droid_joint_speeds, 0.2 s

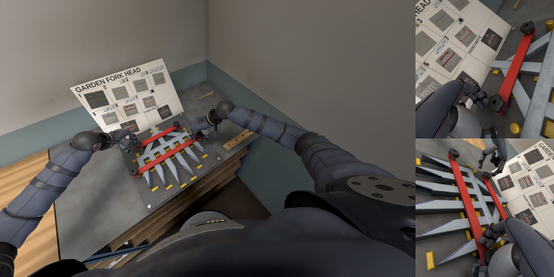R joints 42 36 -57 102 63 -61 -15, 500 -72 913, 0 -1 -100, 42 91 0, 37, tips 17 22 124, 24 73 126, 6 74 125, -10 40 66, -21 39 60. L joints 26 49 -37 108 39 -63 26, 535 251 913, 0 0 -100, -97 26 0, 38, tips 17 -20 124, 24 -74 126, 6 -73 125, -10 -40 66, -21 -39 59. Torso joints 777. Base. Head -14 56. Camera 118 -13 1476, 54 -14 -83, -25 -97 0

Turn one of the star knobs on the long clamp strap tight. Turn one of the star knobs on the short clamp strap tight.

[0.10, 0.04, 0.08, -0.34, 0.30, 0.03, -0.40, 0.61, -0.007, -0.008, 0.000, 0.000, 0.000, 0.000, 0.000, 0.000, 0.000, 0.000, 0.000, 0.000, 0.000, 0.000, 0.000, 0.00, -0.12, -0.18, 0.28, -0.30, -0.20, 0.35, 0.61, 0.000, 0.000, 0.000, 0.000, 0.000, 0.000, 0.000, 0.000, 0.000, 0.000, 0.000, 0.000, 0.000, 0.000, 0.000, 0.001, 0.001, 0.000, 0.01, 0.00, 0.00]
